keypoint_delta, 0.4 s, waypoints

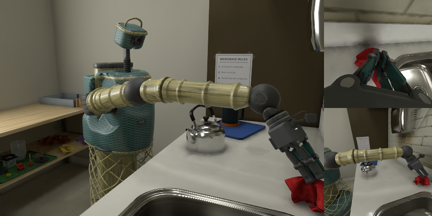R 392 311 634, 44 76 -47, -73 1 -68, 7. Camera 407, 0 21 98, 100 0 0

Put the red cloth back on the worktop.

R500552501498499496505499502
